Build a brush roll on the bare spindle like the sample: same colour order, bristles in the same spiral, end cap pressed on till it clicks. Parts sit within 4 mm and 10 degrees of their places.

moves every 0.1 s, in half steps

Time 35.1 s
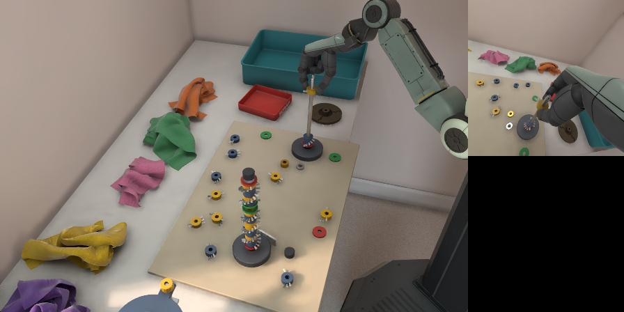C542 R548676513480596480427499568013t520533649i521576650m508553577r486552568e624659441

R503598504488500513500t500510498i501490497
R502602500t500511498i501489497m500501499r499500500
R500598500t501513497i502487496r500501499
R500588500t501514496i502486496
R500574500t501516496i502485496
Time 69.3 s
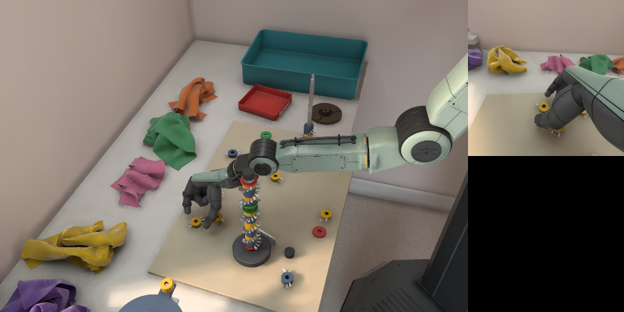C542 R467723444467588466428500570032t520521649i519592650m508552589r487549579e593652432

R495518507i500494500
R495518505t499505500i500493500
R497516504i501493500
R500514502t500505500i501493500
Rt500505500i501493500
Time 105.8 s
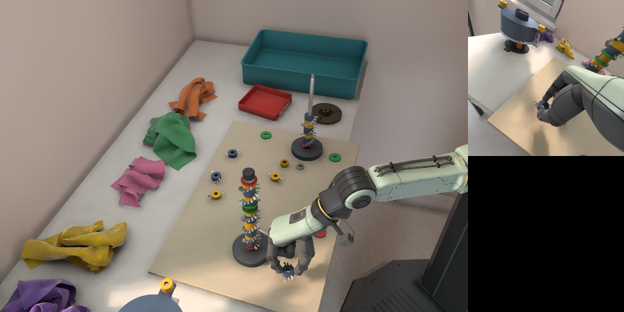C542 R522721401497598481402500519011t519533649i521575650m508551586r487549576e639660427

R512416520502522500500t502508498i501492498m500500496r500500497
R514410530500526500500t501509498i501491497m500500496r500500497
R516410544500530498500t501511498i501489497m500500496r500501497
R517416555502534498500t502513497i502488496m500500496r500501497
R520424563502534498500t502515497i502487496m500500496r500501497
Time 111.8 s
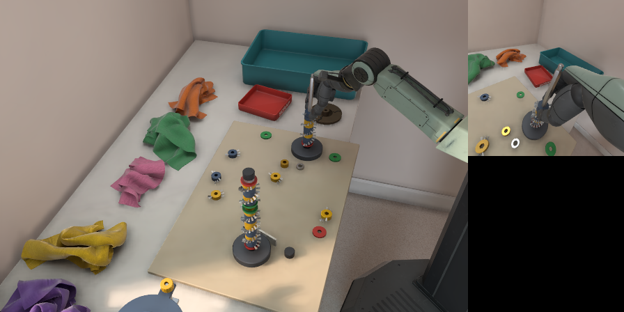C542 R549693514465593498489498599013t519532649i521575650m509554576r487551568e634660424

Rt500502500i500498500
Rt500499500i500501500
hold
R500500500t500499500i500501500
R502498500t500499500
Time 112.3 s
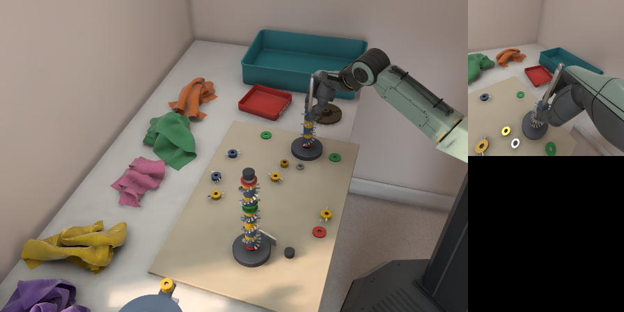C542 R549693514465593498489498599016t519530649i521577650m509554576r487551568e635660424

R512490502t500497500i499503500
R526482501500500502500t500494500i499508500m500500502r500499503
R543480497500496502500t500492500i499511500m500498508r500499506
R554484487500490502500t500491500i499512500m499500507r500499506
R553492465497484504500t500494500m499500507r500499506
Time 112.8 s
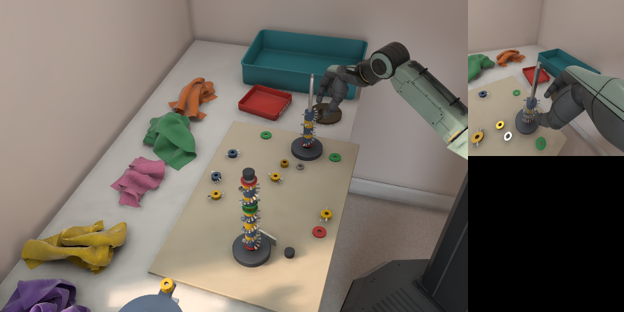C542 R559689512463593496484498599031t519521649i520590650m508553584r487550574e638660419

R546502439497478506500t500498500m499500506r500498505
R532514422499474506500m500499505r500499504
R518522410497470504500m500500502r500499503
R502530405497468504500m500500501
R490534410497468504500m500500501
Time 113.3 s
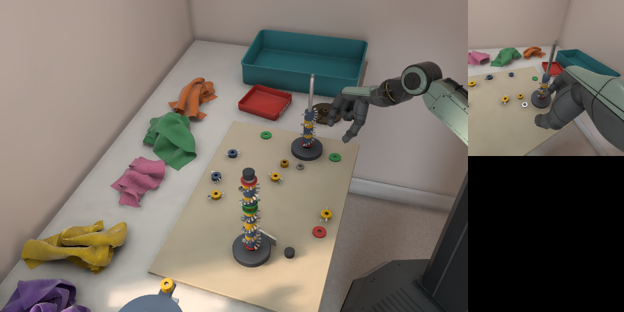C542 R565694488462591484458498591033t519520649i520592650m508552589r487548580e649656401

R479540413498466502500
R475542414498466502500
R473546414496468501500
R473548414496470501500
R477550414496470501500
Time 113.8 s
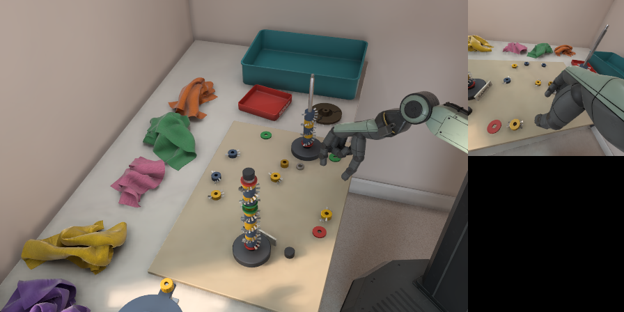C542 R558707464468591472433499574033t519520649i520592650m508552589r487548580e659653398

R481552417496472503500
R483556427496476503500
R485556442496478503500
R489548464496482503500
R490538485496486501500
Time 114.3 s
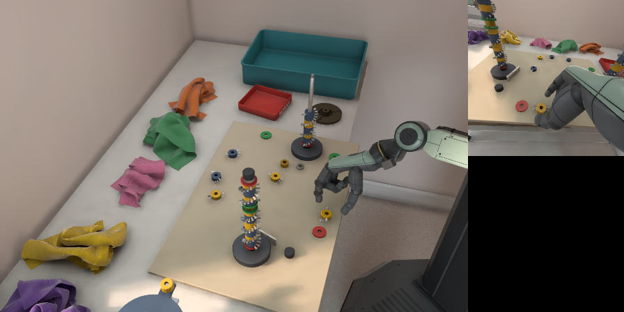C542 R556720448472589463420500560033t519520649i520592650m508552589r487548580e663653401

R493524495498492502500
hold
hold
R500500500
hold
hold
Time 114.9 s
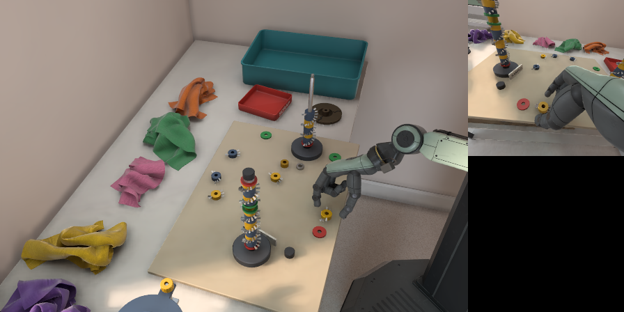C542 R555723447473588462418500557033t519520649i520592650m508552589r487548580e661653402

R496508501t500505500i500495500
R494514503t500506500i500494500
R491516505i500494500
R494518503t500505500i500493500
R498518502t500505500i500493500
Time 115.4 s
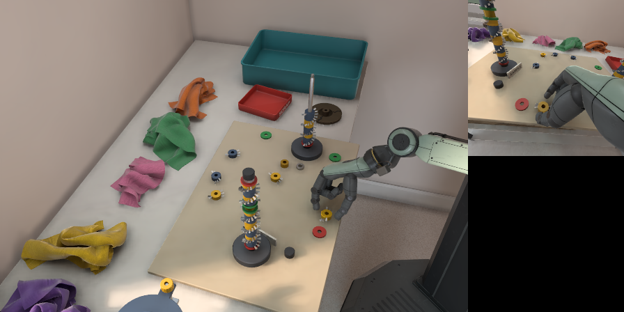C542 R553726448473588461418500557024t519526649i520585651m508552589r487548580e660654404

R500514502t500505500i500493500
R500506500t500505500i501493500
R500504500t500506499i501493499
Rt500507499i501493499
R498504500500500500500t499507499i500494500
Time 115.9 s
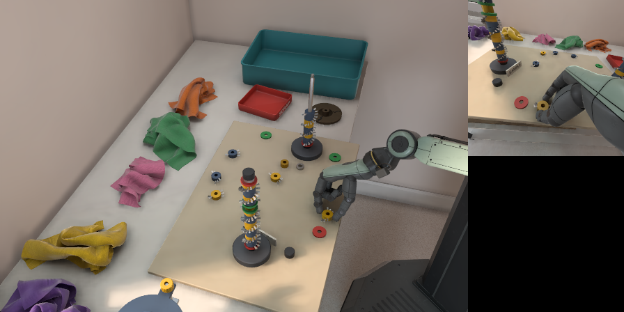C542 R553728448473588461418500557015t520530649i521575650m508552589r487548580e659654404

Ri500496499
Rt500512497i501492497m500500497r500501497
Rt501518495i503487495m500500496r500500496
R498500500t501519495i502487496
R498486500i502487496m500500496r500500497
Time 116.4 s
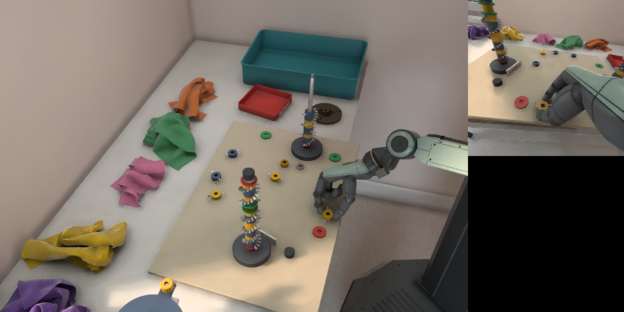C542 R553728448474588461418500557012t520532649i522574650m508552586r487548576e659655404

R498468502t501515497i501488497m500500496r500500497
R501448508t502509498i501492498m500500496r500500497
R502432516498498502500t502507499i501493498m500500496r500500497
R502422533498494502500t502508499i501491498m500500496r500501497
R500416548500492500500t501510498i501490497r500501497
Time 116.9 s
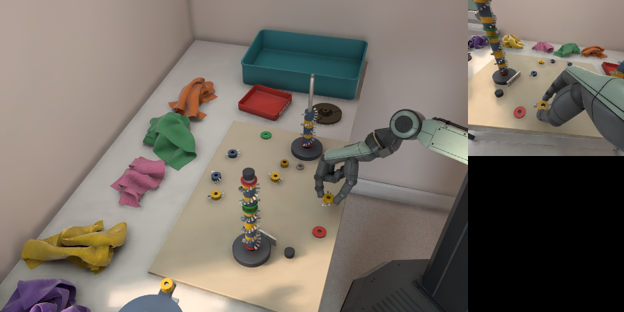C542 R553715451473588461417500556013t520532649i521575650m508553580r487549572e657654402

R498416560500490498500t502512497i502489496m500500497r500501497
R497420566500488498500t502513497i502487496m500501497
R499422568500490498500t502515496i502486496r500501498
R499422568502492498500t502516496i502484495r500502499
R497420566502492498500
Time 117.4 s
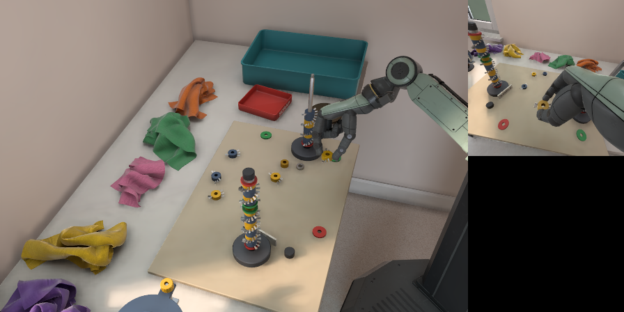C542 R553692468477588460413500549012t520533649i521575650m508554576r487550568e642659412

R496418564500494498500r500501499
R496418562
R496418562
R496420564498498500500
R495422566t502513497i502487496
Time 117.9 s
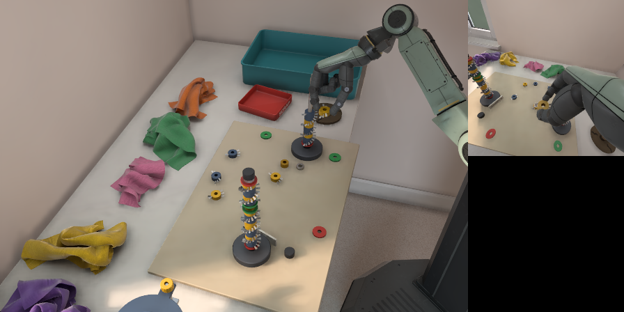C542 R552668487479589459411500546012t520533649i521575650m508554576r487552567e629660434

R496430574500496500500t502508498i501491497
R495442582500494500500t502507499i501493498
R494460590500490500500r500500501
R494478594500488500500t501508498i501492498
R493496584500488500500t501510498i501490498
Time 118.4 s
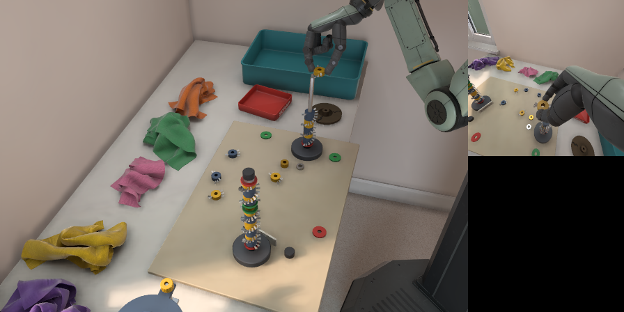C542 R550654510482588457408500539013t520532649i521575650m508554576r487552568e618653461

R495508566500490500500t501512497i502489497
R498512544500492500500t501513497i502487496
R499510526t501514497i502485496r500500499
R498506512502498500500t502516496i502484495
R499502504t502514497i502487496
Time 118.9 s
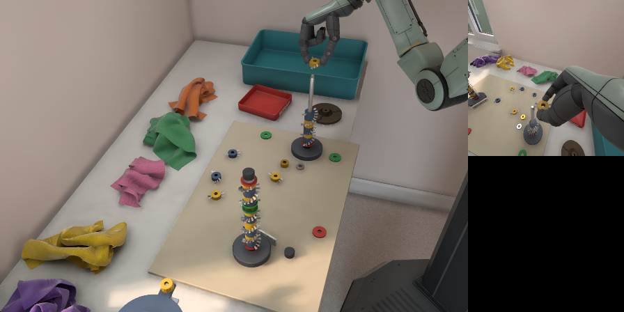C542 R550656521485588455405500532012t520532649i521574650m508554576r487552567e616648471

Rt501509498i501491497
R500502500t502507499i501493498
Rr500500501
R500500500m500500501
Rt501508498
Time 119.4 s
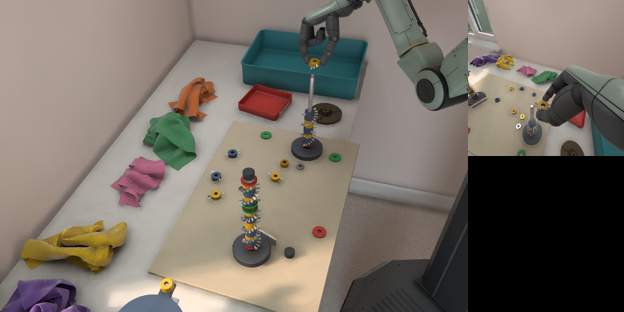C542 R550657522485588456405500532013t521532649i521575650m508554576r487552568e616648471

hold
R500500498
R497498490500504500500
R495498479500506502500
R493500473502506502500
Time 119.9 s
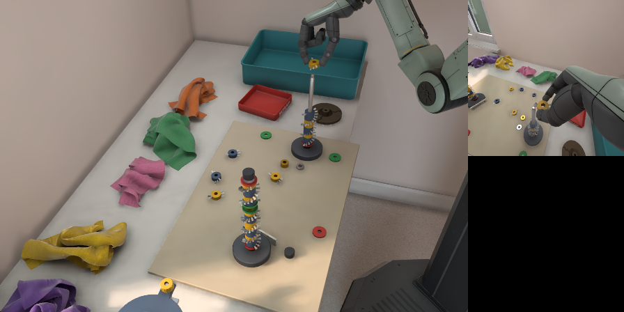C542 R549656520483588456406500535013t521532649i521575650m508554577r487552568e616649468

R494504471500506500500
R495506477500506500500
R496506485
R497508494
R498510498
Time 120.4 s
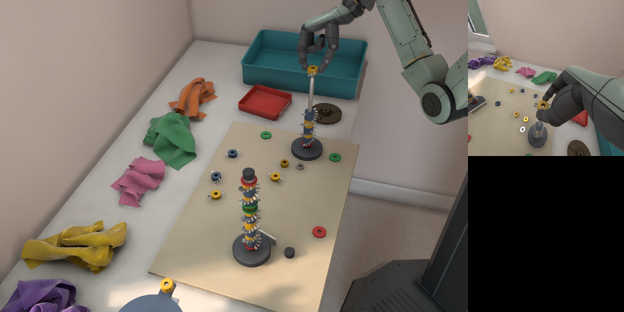C542 R548658515482589457408499538013t521532649i521575650m508554577r487552568e617652463

R500512500
R502514500
R502516500
R500518500
R500530500
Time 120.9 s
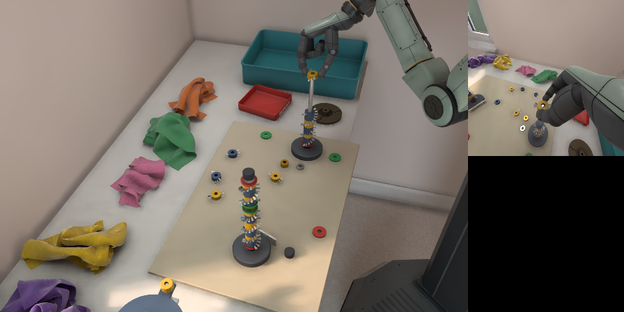C542 R548662515482588457408499538013t521532649i521575650m508554577r487552568e618653461

R500544498
R500562498
R500576500
R500578500t500508499i501492498
R500570500t500510498i501490497
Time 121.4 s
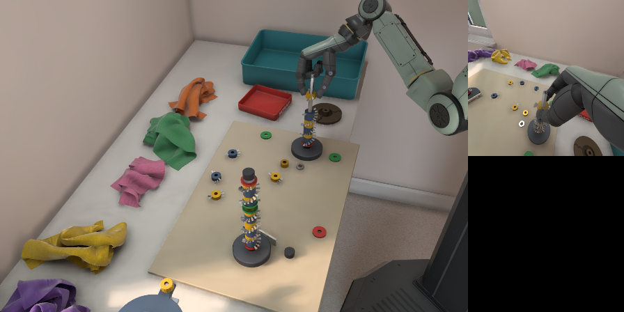C542 R548680514482588457407500538013t520532649i521575650m508554577r487552568e620655456

R500554500502502500500t501512498i502488497
R500540500t501513497i502487496m500501499
R500526500t501512497i502489497r500500499
R500512500t501508498i501493498
R500504500
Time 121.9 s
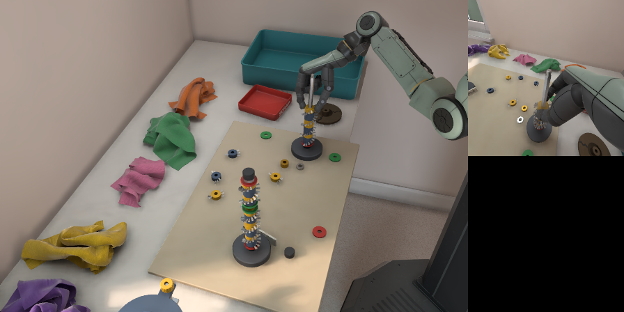C542 R548690514481588457408499539013t520532649i521574650m508554576r487552567e621656453

Rm500499501r500500501
hold
hold
Rt501506499i501495499
Rt500496501i499509502m500500502r500499501
Rt499477503i498530503m500498504r500498503
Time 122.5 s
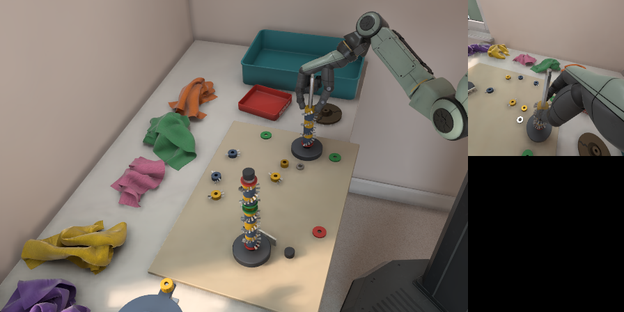C542 R548690514481589458408499539015t520531649i521576651m508553577r487551568e621656453

Rt499467501i498538501m500499509r500499506
Rt500464498i500530498m500500506r500499507
Ri501523495m500500508r500499507
Rt500486497m500500506r500499506
hold
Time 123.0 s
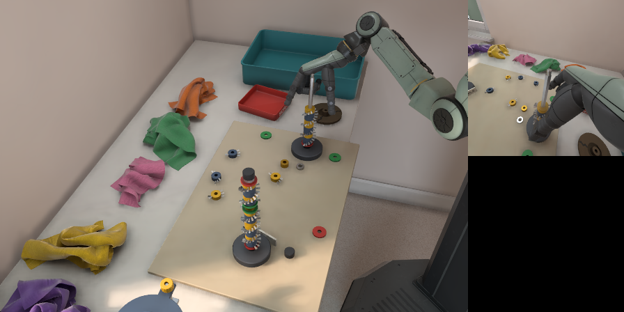C542 R548690514481589458408499539078t520490648i520623649m508552588r487549578e621656453

hold
hold
hold
R502498502t500504501i499497501
R508488515t500508501i499491501
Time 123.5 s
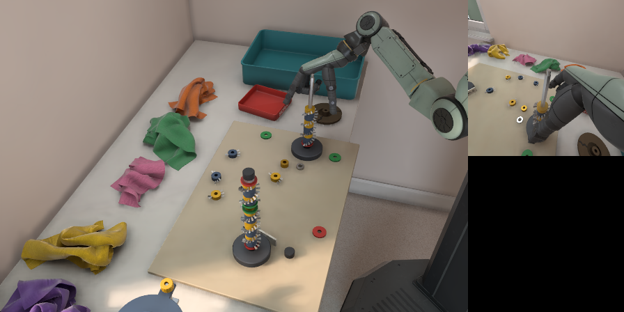C542 R548690515481589458408499539082t519488648i520625649m508552590r487549580e621656453

R512480532t500511501i500488501
R508482545500502500500t500511500i500488500
R501492555502506498500t500511500i500490500
R478504560504510497500t500511500i500490500
R454516559506516497500t500510499i500490496
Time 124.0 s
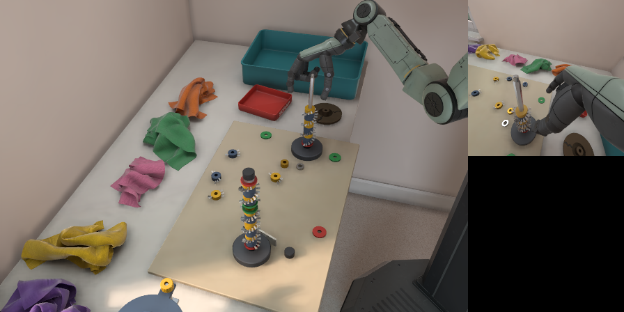C542 R546687529480589460410500544052t520507649i519604650m508552590r487549580e619652463

R437526552506518497500t500510494i500490490
R428534545506520497500t501511485i501490485
R423542534508520497500t502511482i502491485
R422550522508518497500t501505489i502497492
R429558505509516495500t501504494i501497496
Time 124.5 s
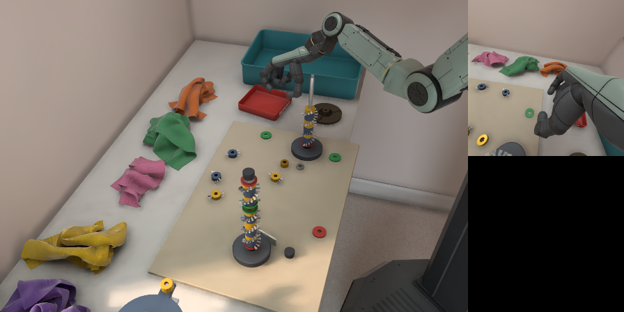C542 R528697539477592467418500557030t521522631i522590632m508552590r487549580e609648469

R441564490506514497500t501505497i500500502m500500499
R459576472504512499500t501507497i500497502m500500497r500500497
R479582463t500500499i500499499m499500500r500499500
R493580463t499498502i500499498m499500500r500499500
R502572470500502502500t500502499i501495496m500500498r500500498
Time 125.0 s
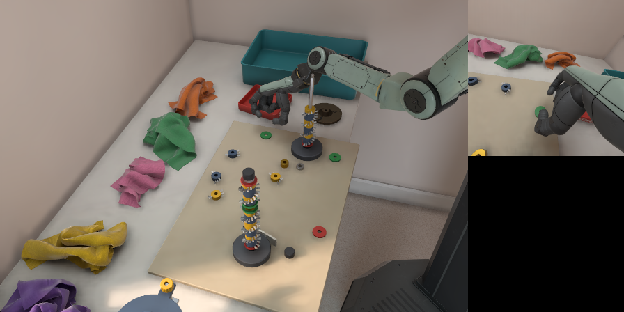C542 R518718533477593471422501563025t522525629i522588631m507552589r487548579e606648465

R502558484t500499500i500500499m500500501r500500501
R499542494r500500501
R498522500
hold
R500500500
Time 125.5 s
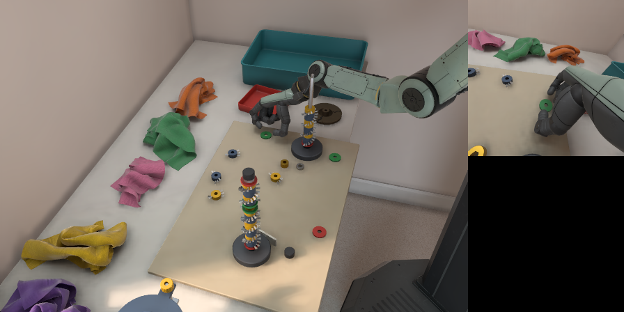C542 R518727531476593471423500564026t522525629i522588630m507552590r487548580e605648465

hold
hold
hold
R498506502
R495514505
R493518505
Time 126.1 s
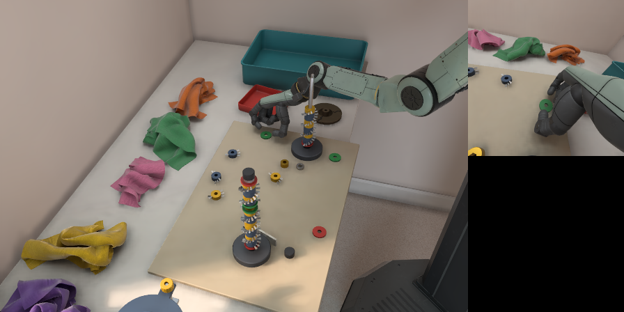C542 R518729531476593471423500564026t522525629i522588630m507552590r487548580e604647467

R495518505
R497516504
R500514500
R500512500
R500510500
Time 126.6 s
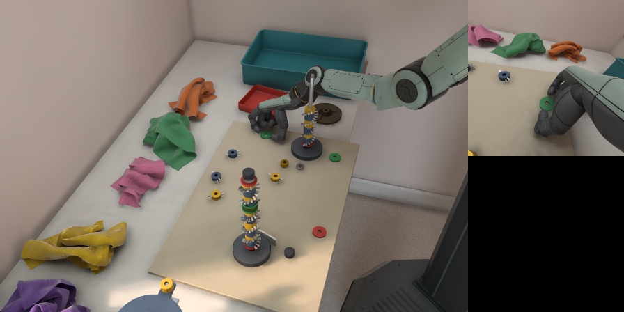C542 R517733532476593471423500564026t522524629i522587630m507552590r487548580e602645470

R500508500
hold
Ri500501501
hold
Rt500502500i500499501
Rt499505500i500496501
hold
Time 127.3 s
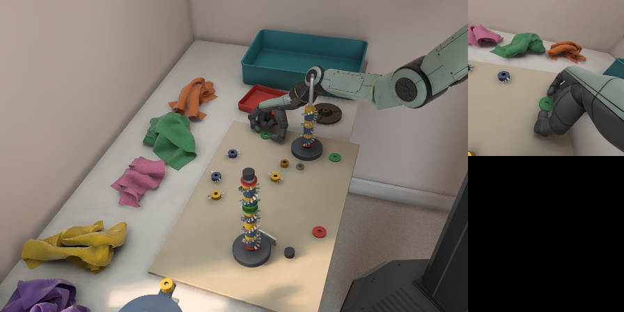C542 R517733532476593471423500564025t523525629i523586630m507552590r487548580e601644470

Rt499505500i500495500
Ri501495500
Ri501495500
Rt500503500i501495500
Rt499503500i500495500
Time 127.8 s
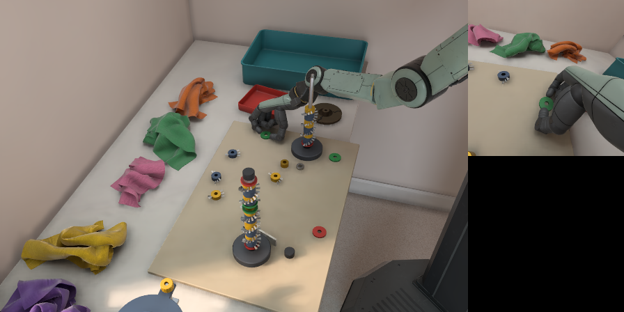C542 R517733532476593471423500564018t523529628i523580630m507552590r487548580e601644470

Rt499504500i500495500
Rt500502500i500499500m500500499
Rt500504499i501497499m500500497r500501498
Ri501496498m501500496r500500496
Rt500506499i501493498m501500496
R498508498t499506498m500500496r500500497
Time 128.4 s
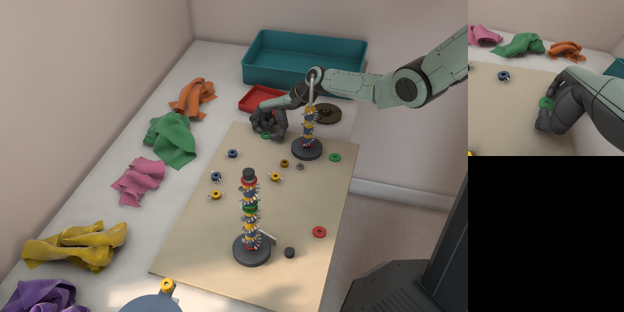C542 R517733532476593471423500564016t523530629i524579631m508552586r487548576e601644470

R498506498m500500496r500500497
R498492498t500507498i501492497m500500496r500501497
R498474498
R502448502500504500500t500508497i501490496m500501497r500501497
R507428507500508500500t500506497i501493497m500501497r500501497
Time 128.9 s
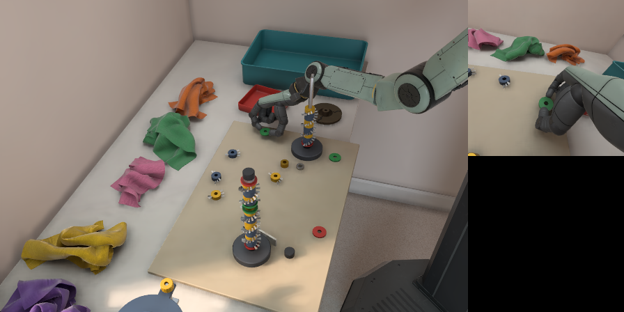C542 R517727533476593472424500565016t523531630i523579631m508552581r487549572e604647466

R515416508500510500500t500505497m500500497r500501497
R521410511500512500500t500507497i501492497m500501497r500501497
R526408514500512500500t500508496i501490496
R531406512500512500500t500509496r500501498
R539406507498510498500t500510496i502488495m500500499
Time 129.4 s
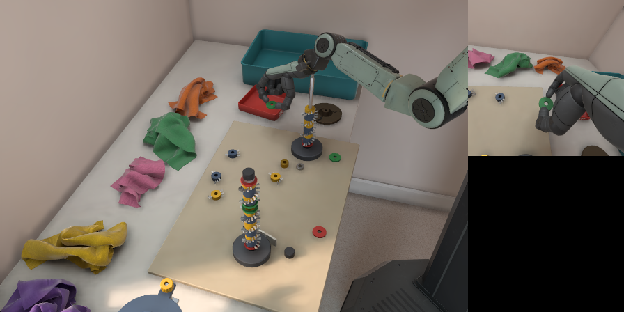C542 R522705535473593475431499572016t523531630i523579631m508554577r487551568e610652459

R548406502498508498500t500511495
R553410495500506500500
R558416489498504500500
R563422482498502500500
R566424474498502500500
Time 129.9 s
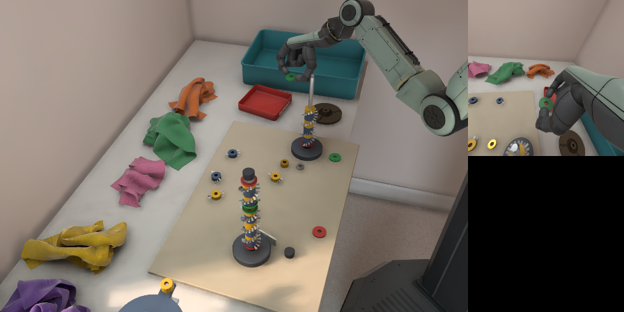C542 R538678534471593478437499577016t522531630i523579631m508554576r487551567e617654455

R563430462496502501500
R559434451496502501500
R546450443498504500500
R528464441498506498500
R514480451
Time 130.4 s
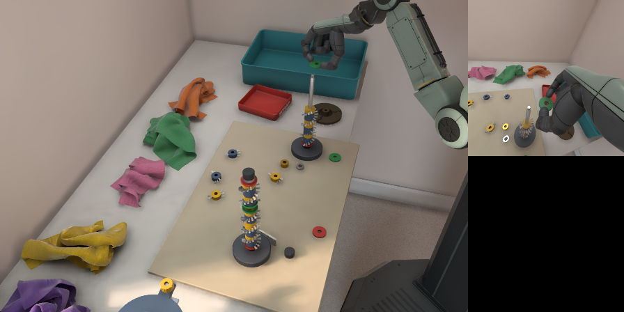C542 R552662521470593478441499580016t522531630i523579631m508554576r487551567e623658447

R506492469498502500500
R502500482t500510496
Rt500506497i501492497
Rt500504497i501494497
R500500500
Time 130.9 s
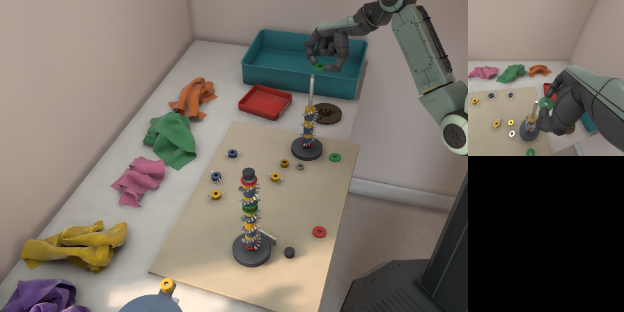C542 R553661516469593478441500581016t522531630i523579631m508554576r487551567e624658444

hold
Ri501493497
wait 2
R493500495
R485500490500502502500
R481502487502504502500
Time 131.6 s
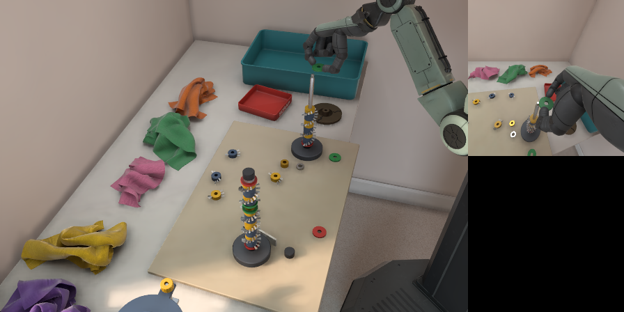C542 R551661515469592478442500581016t522531629i523579631m508554576r487551567e624658443

R481504487502504502500
R485506490499504504500
R489508494
R494508497
R498508500
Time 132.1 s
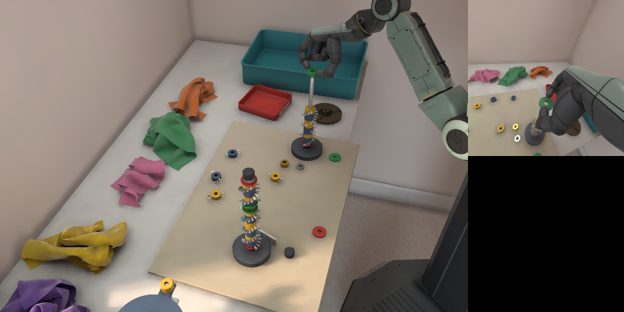C542 R547663513466592479444498583016t522531629i523579631m508554576r487551567e624659440

R500512500
R500514500
R500516500
R500518500
R500530498
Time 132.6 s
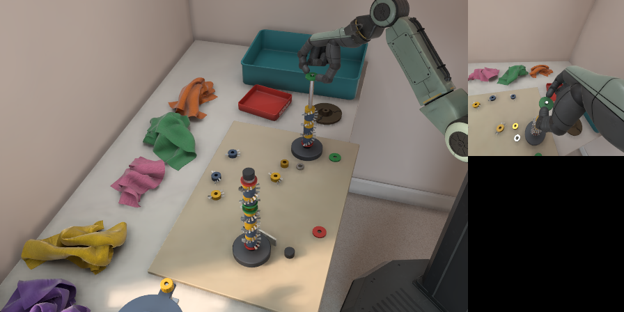C542 R547667513466592479444498583016t523531629i523579631m508554576r487551567e625659438

R500546500
R500564500
R500576500
R500572500i501492497
R500560500t500506497i502491496
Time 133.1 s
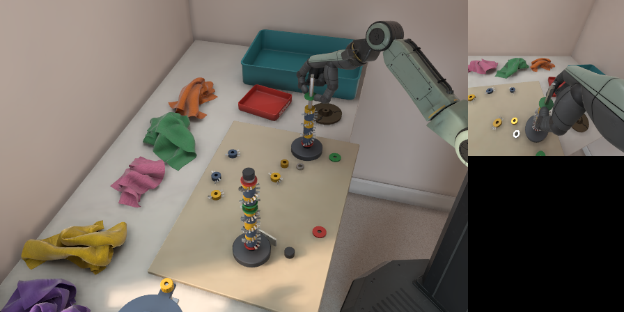C542 R547684513467592479444499583016t523531629i523579631m508554576r487551567e629660432

R500544500t500507497i502490496
R500532500t500506497i502491496
R500516500t499504498i501493497
R500504500
hold
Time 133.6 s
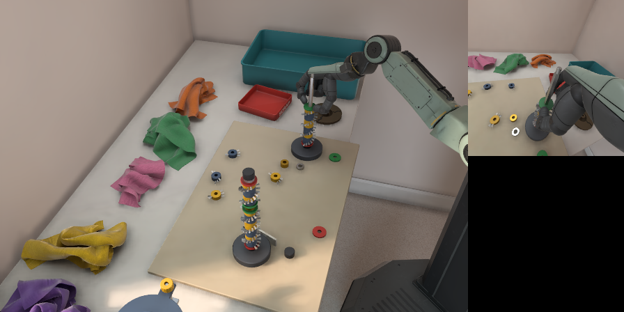C542 R547692513466592479444498583016t522531629i523579631m508554576r487551567e630660430

hold
R500500500t500502499i501496499
R500502500t501500500i500499500
Rt500499500i500501500
hold
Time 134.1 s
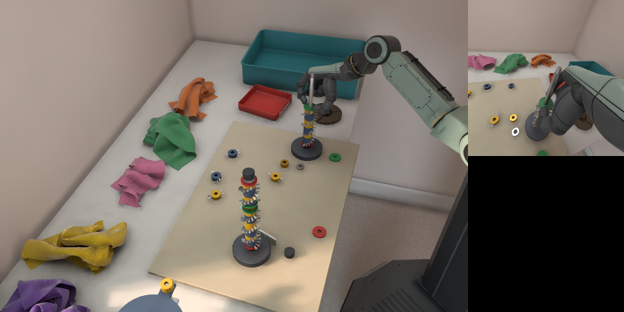C542 R547692513466592479444498583017t523531629i523580631m508554576r487551567e630660430

Rt500498500i500502500
R502498500t500498500i500502500
R509490505t500496500i500504500
R521482513t500498500i499504500m500499506r500498505
R536478517m500499507r500499506
R547480512t500501499i499501499m500501508r500499506
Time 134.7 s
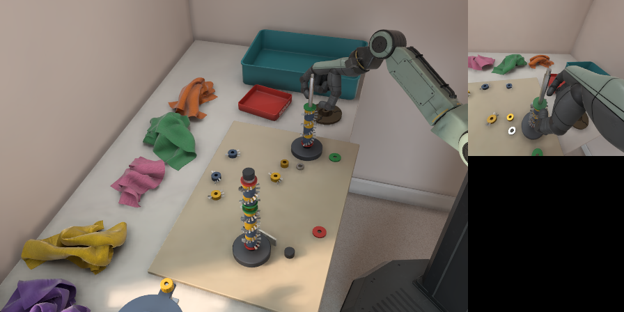C542 R551689515466592479444498583022t522527629i523584631m508553579r487550570e630660431

R552486491500502498500m500500507r500499507
R549492464501502496500m500499506r500499506
R541502437503502496500m500499504r500499505
R527512419503500494500m500500502
R505524412503500492500
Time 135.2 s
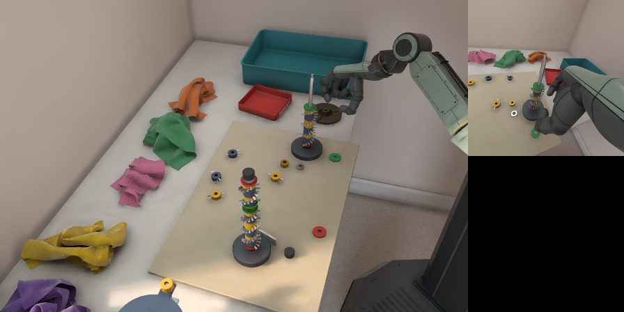C542 R564688504469593481445498584022t522528628i522585630m508552589r487549579e637660417

R487534414503500492500
R469542425503498492500
R456544438505498493500m500500501
R446544453505498491500
R436546465506498489500
